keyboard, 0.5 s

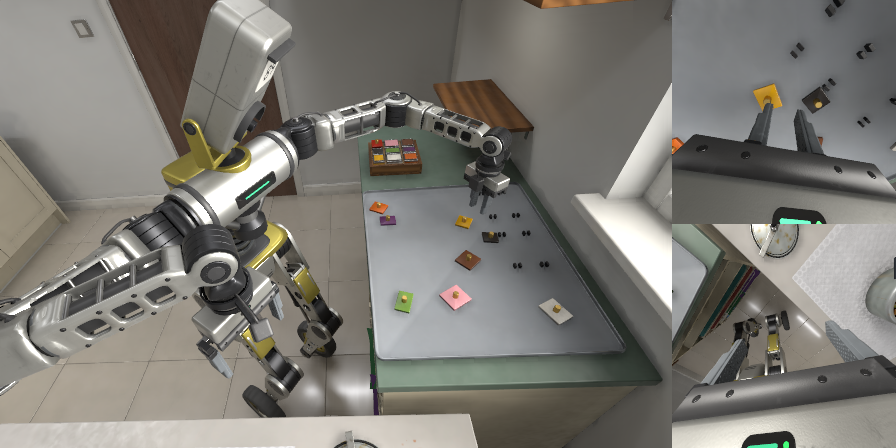R -181 511 288, 0 100 0, -57 0 -82, 110. L 362 666 769, 0 100 0, 47 0 -88, 31. Base. Camera 753, -6 67 74, 100 8 0

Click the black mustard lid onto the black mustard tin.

L> d28 f25 s47 e2
